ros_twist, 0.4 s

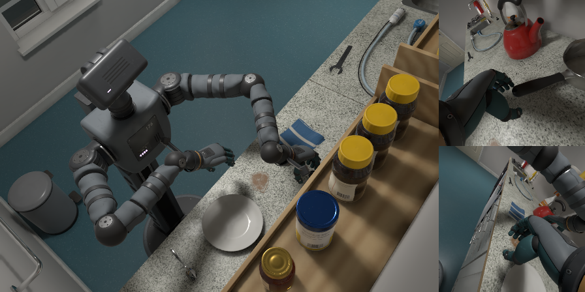R 306 109 1039, 4 16 -99, 22 96 17, 36, tips 15 21 124, 21 72 125, 4 72 125, -12 73 121, -28 75 109. L 555 257 1015, 19 -2 -98, -13 -99 0, 55, tips 15 -12 124, 21 -82 125, 4 -82 125, -13 -82 122, -28 -84 109. Camera 866 -317 2136, -45 36 -82, 76 64 -14

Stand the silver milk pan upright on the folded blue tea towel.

right_twist: {linear: {x: 0.001, y: 0.000, z: 0.000}, angular: {x: 0.00, y: 0.00, z: 0.00}}
right_gripper: {position: 0.036}
right_thumb: {thumb_x: 0.000, thumb_y: 0.000, thumb_z: 0.000}
right_index: {index_x: 0.000, index_y: 0.000, index_z: 0.000}
right_middle: {middle_x: 0.000, middle_y: 0.000, middle_z: 0.000}
right_ring: {ring_x: 0.000, ring_y: 0.000, ring_z: 0.000}
right_little: {little_x: 0.000, little_y: 0.000, little_z: 0.000}
left_twist: {linear: {x: 0.103, y: -0.010, z: -0.061}, angular: {x: 0.00, y: -0.01, z: -0.01}}
left_gripper: {position: 0.054}
left_thumb: {thumb_x: 0.000, thumb_y: 0.000, thumb_z: 0.000}
left_index: {index_x: 0.000, index_y: 0.000, index_z: 0.000}
left_middle: {middle_x: 0.000, middle_y: 0.000, middle_z: 0.000}
left_ring: {ring_x: 0.000, ring_y: 0.000, ring_z: 0.000}
left_little: {little_x: 0.000, little_y: 0.000, little_z: 0.000}
